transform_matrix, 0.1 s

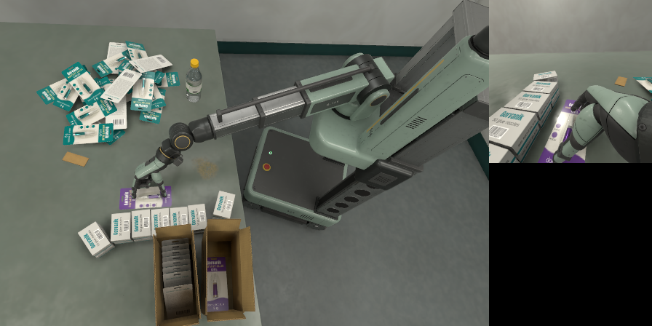R 632 554 770, -22 55 -81, 93 38 0, 57, tips 15 -2 126, 15 95 126, 6 44 74, -10 41 65. Camera 398 817 1731, -4 -45 -89, -95 -27 18
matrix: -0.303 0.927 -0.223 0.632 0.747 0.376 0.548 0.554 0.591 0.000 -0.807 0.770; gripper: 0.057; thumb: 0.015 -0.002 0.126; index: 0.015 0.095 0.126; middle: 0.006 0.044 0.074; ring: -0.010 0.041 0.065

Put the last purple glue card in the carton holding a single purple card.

matrix: -0.303 0.927 -0.223 0.632 0.748 0.376 0.547 0.553 0.591 -0.001 -0.807 0.761; gripper: 0.060; thumb: 0.015 -0.005 0.124; index: 0.015 0.099 0.125; middle: 0.006 0.044 0.075; ring: -0.010 0.041 0.067
